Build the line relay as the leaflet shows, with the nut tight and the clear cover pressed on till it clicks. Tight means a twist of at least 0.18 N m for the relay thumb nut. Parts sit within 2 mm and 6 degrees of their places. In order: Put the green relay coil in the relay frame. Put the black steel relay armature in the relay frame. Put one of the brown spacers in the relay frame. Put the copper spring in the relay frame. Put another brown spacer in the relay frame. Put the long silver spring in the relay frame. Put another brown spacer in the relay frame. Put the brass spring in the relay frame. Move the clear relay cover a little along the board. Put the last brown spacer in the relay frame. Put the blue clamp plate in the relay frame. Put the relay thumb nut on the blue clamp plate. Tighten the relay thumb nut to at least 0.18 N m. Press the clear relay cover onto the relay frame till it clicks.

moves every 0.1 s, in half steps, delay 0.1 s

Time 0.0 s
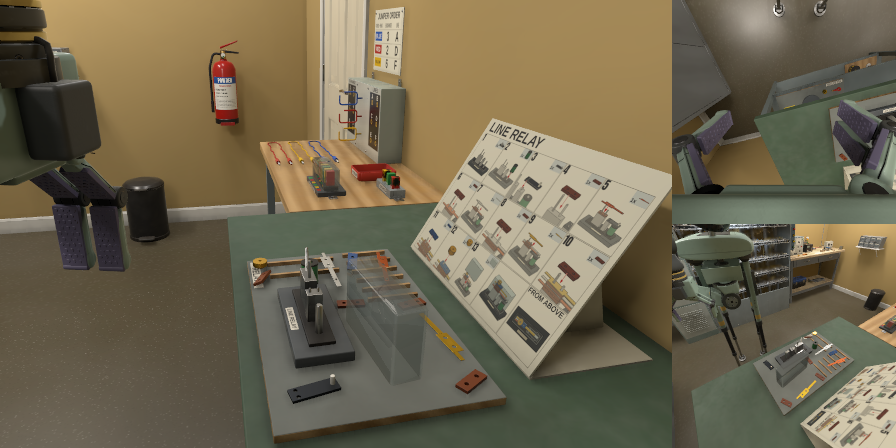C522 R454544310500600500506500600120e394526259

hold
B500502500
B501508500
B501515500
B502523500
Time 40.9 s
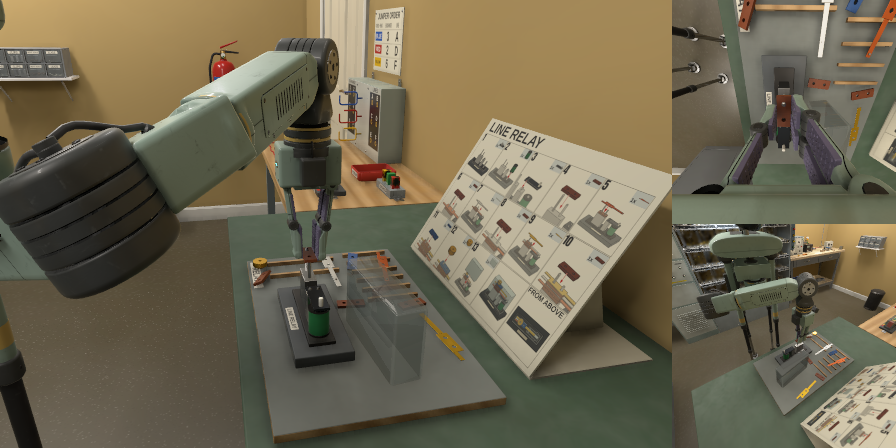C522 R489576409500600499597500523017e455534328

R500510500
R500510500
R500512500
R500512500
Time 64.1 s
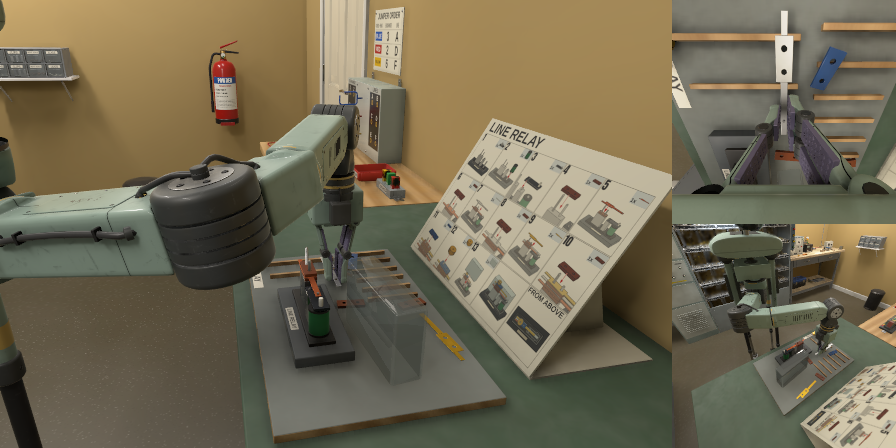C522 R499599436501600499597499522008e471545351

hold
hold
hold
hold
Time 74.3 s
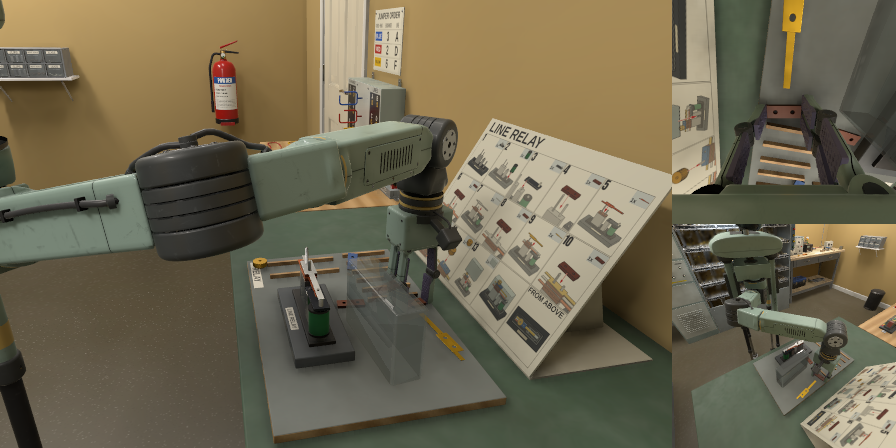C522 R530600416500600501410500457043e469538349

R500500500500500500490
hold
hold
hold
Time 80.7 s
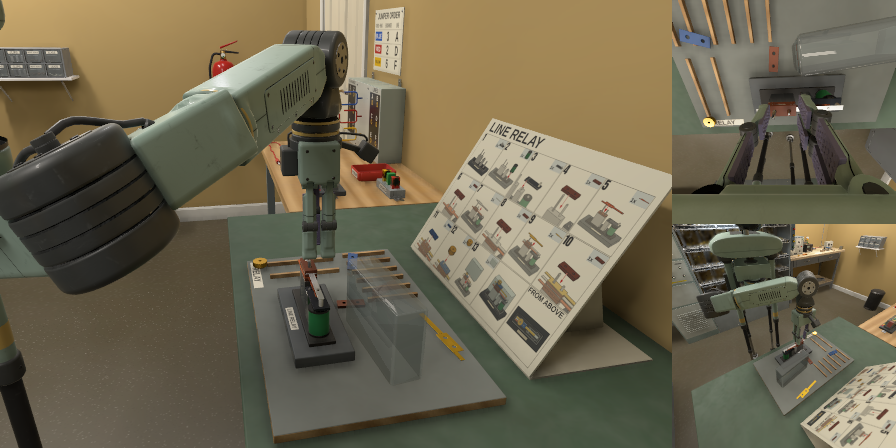C522 R493572408500600500514500401032e455532329

R575492495500576500500
R581494494500576500500
R582494495498576499500e518488537
R578496494500574497500
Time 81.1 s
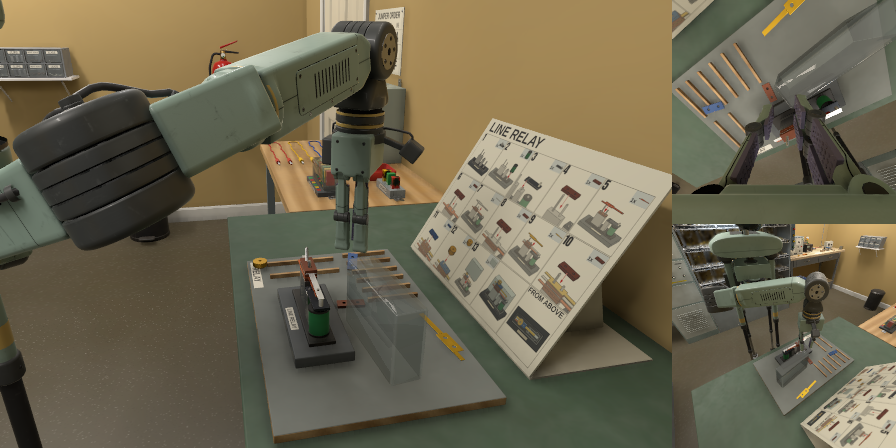C522 R508570408499600500463500407026e457527335

R573498494500576497500
R563504494498576499500
R554510497500574500500
R551532497501560498500
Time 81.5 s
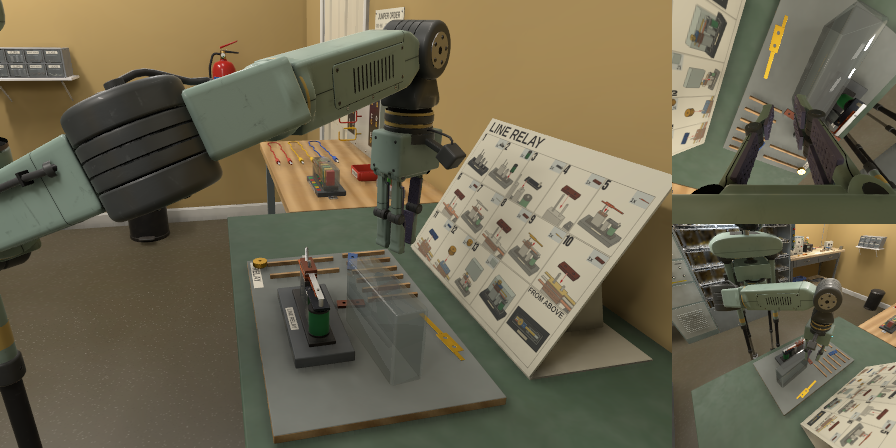C522 R523570406499600500420499440026e461526343

R552566496500536497500
R542590496498514499500
R523594499
R507580500
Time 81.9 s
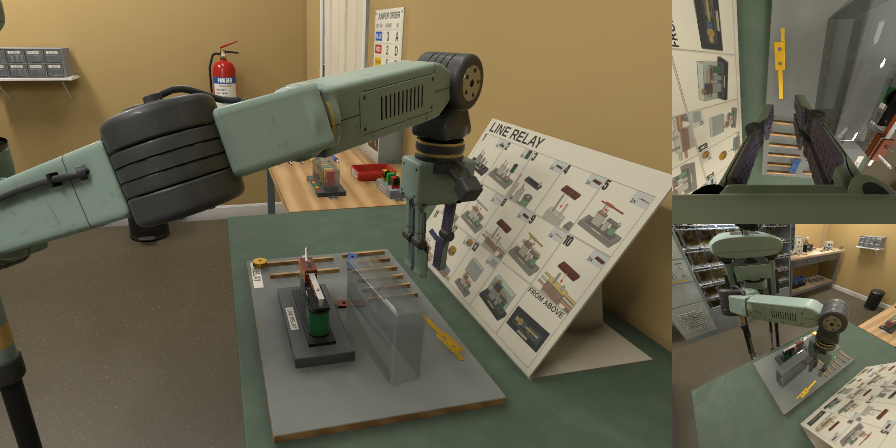C522 R533581406499600500406499466026e465530347

R500552500
R498528499
R500512500
hold
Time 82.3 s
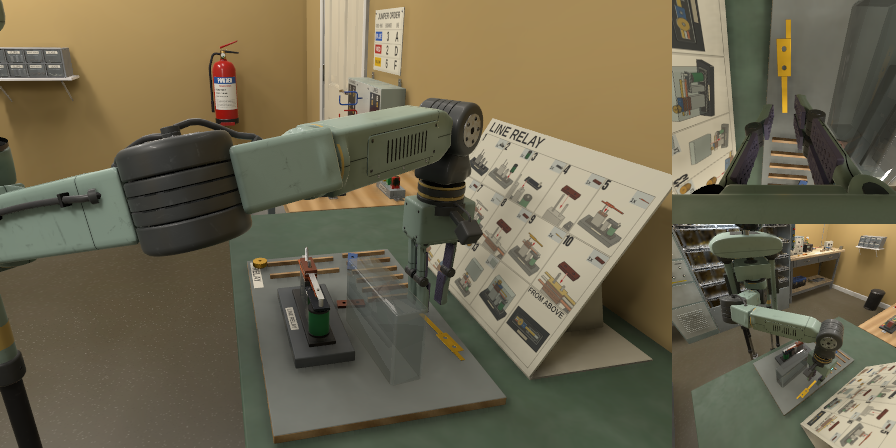C522 R534593406499600500406499466026e466536346

hold
R500500500
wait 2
R498510499500498500492
R498522499
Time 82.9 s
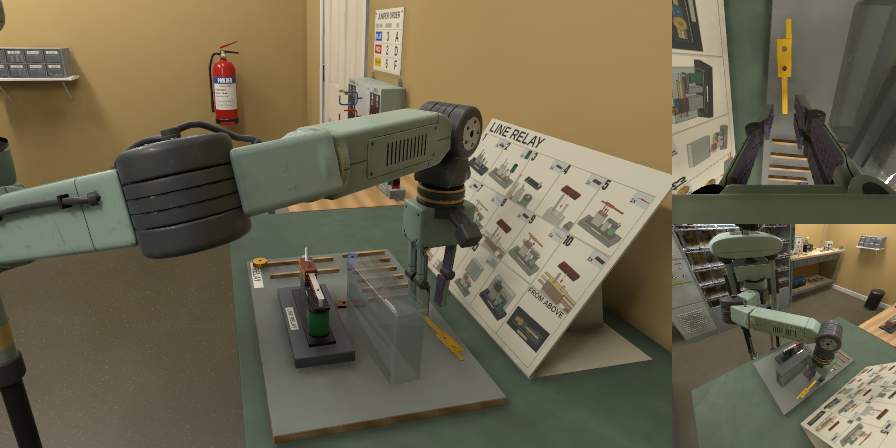C522 R534594406499600500406499466026e467536346

R500528497500498500500
R500526497
R498522499
R500516500500500500482
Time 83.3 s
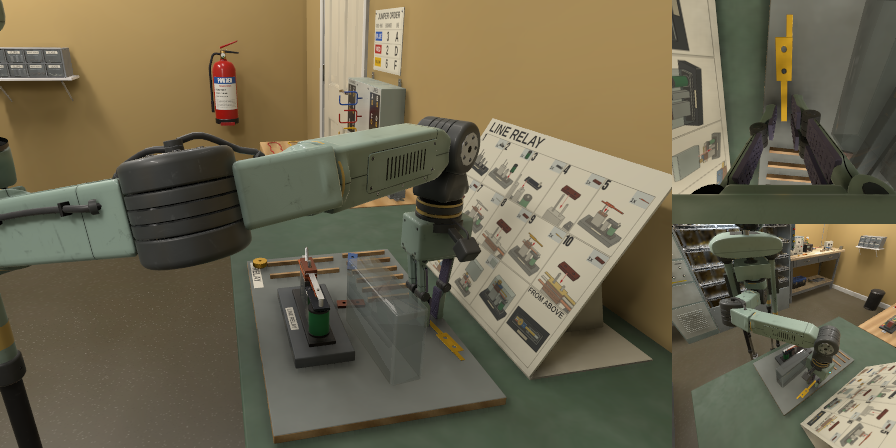C522 R534600405499600500407499464018e467538345

R500510500
hold
hold
hold
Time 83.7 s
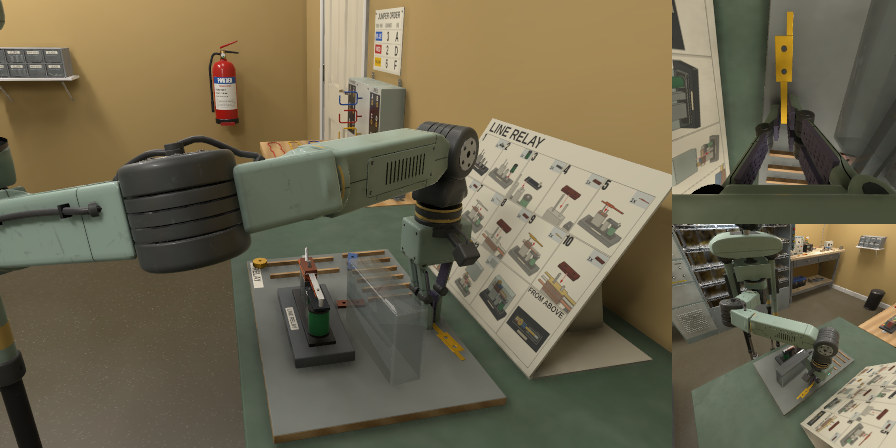C522 R534601405500600500407500464008e467539345

hold
hold
hold
hold
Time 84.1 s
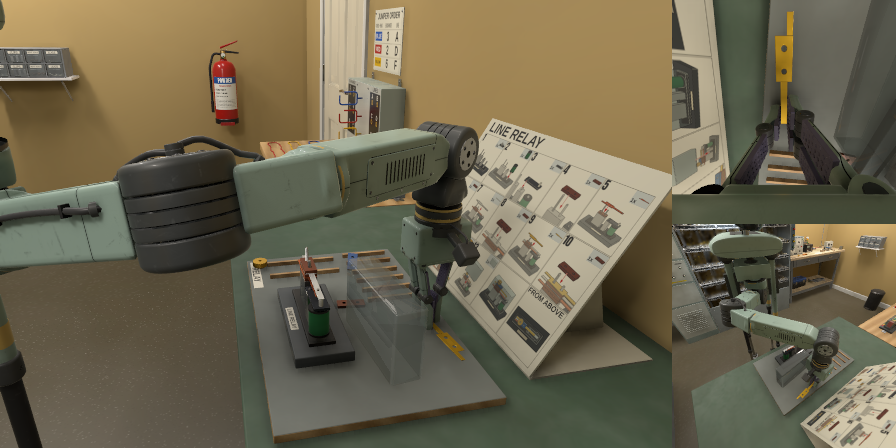C522 R534601405500600500407500464007e467539345

hold
R498502499
R498492499
R500476500
R500446500
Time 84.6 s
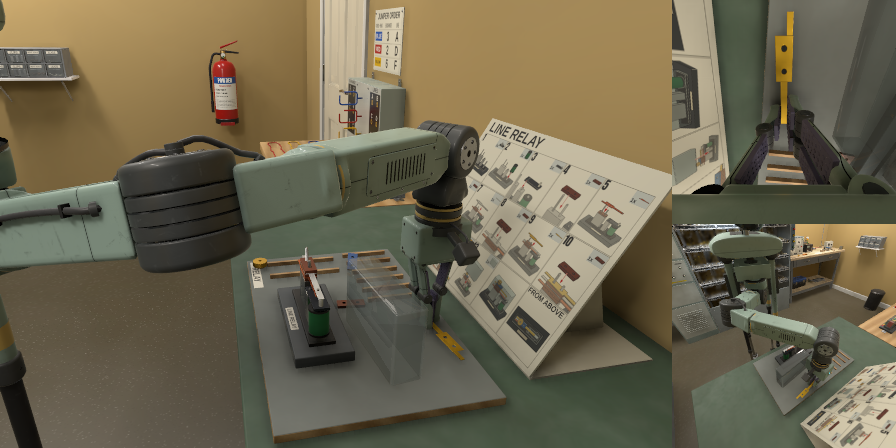C522 R534599405499600500407499464007e467538345

R497418500
R487398498
R475394494500496500500
R471420492500480500500
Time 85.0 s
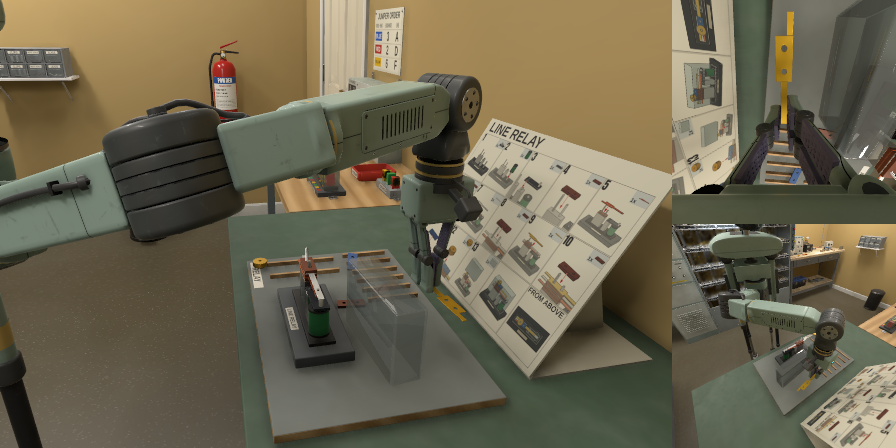C522 R532582405500600500407500464007e465532346

R471454492500462500500e487490483
R476482495500444503500
R477488494500430503500
R477490494500424500500
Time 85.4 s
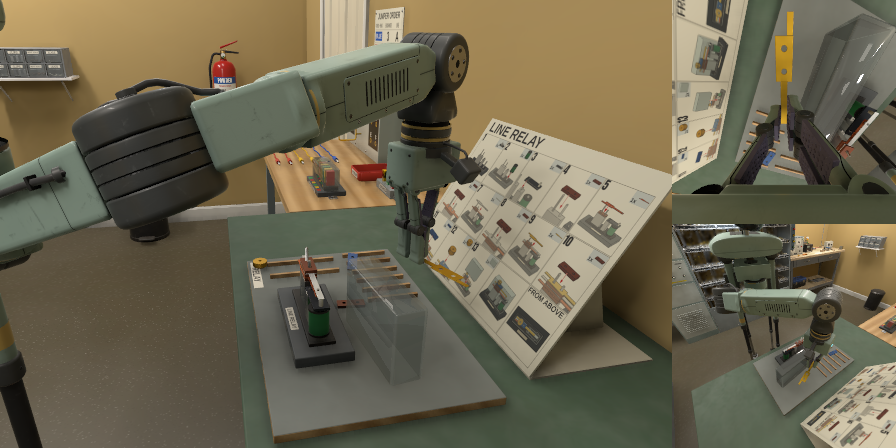C522 R526573403499600500422500438007e462528343

R476490492500424500500
R475492494500424500500
R473494493502424501500
R469496492500424500500
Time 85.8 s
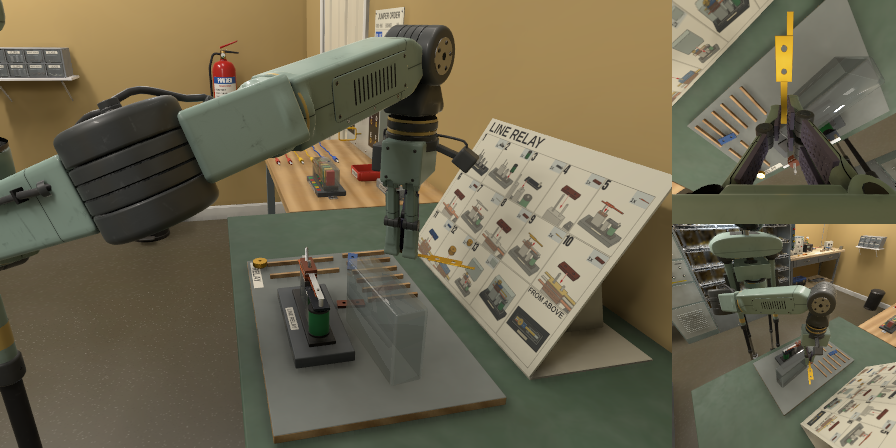C522 R521571402500600500466500406007e460529339

R467496491500426500500
R467498491500424500500
R465498490502424501500
R464498492502426501500
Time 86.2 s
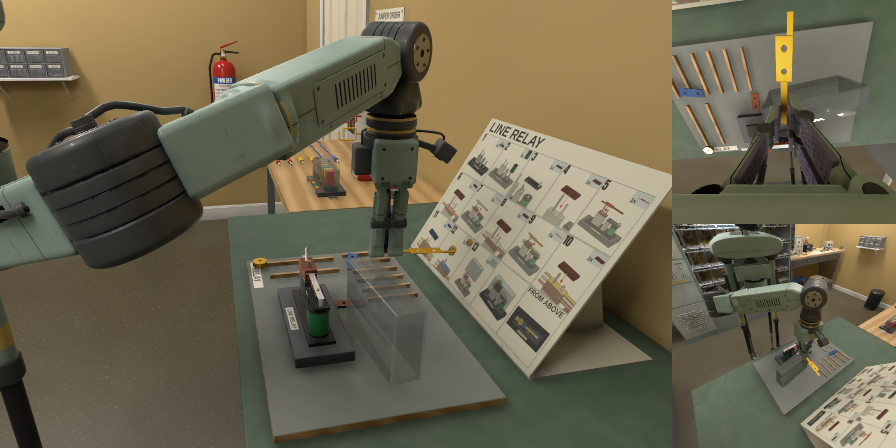C522 R515570400500600500518500402007e458531334

R463498490500424500500e483506473
R464498492500424500500e479490478
R465498490500424500500
R465500490500426500500
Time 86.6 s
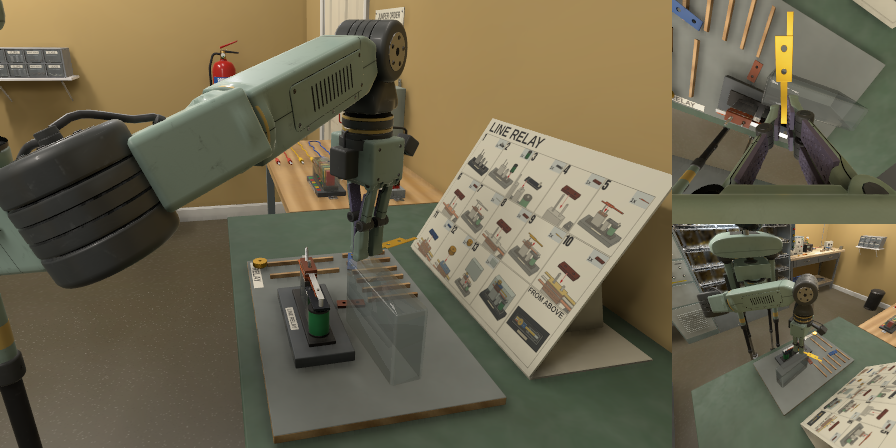C522 R506570398500600500571500430007e454532328

R465500490500426500500e479496478
R464498492502424501500e478492479
R464496492502426501500
R464500492500428500500e482504480
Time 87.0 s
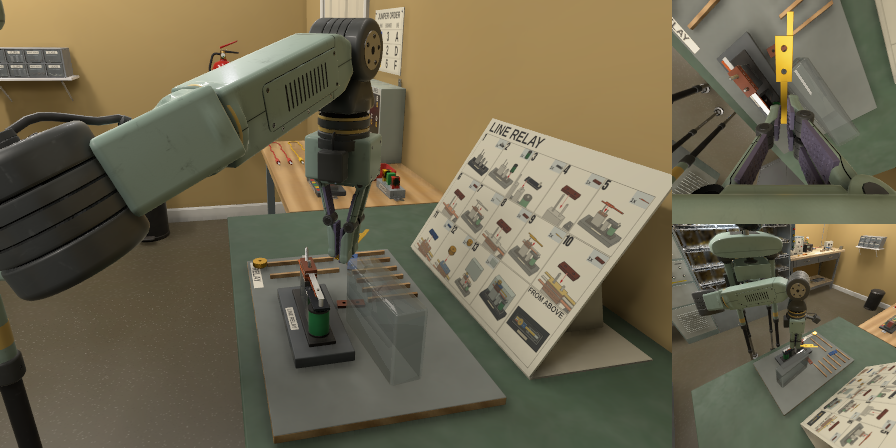C522 R500570396500600501595500470007e451532324

R469500492500432500500e478492482
R477500494500442500500e485496487
R485502497500454500500
R490510497500474500500
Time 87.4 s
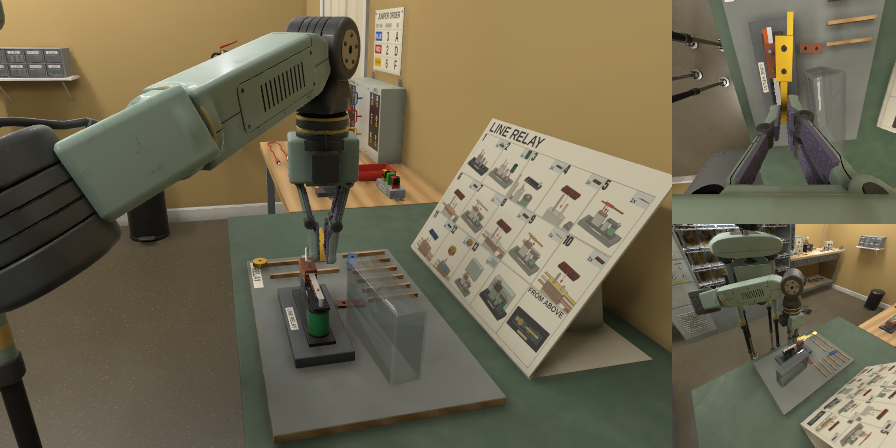C522 R494570395500600501599500515007e447532321

R490516497
R494514498
R498508499
hold
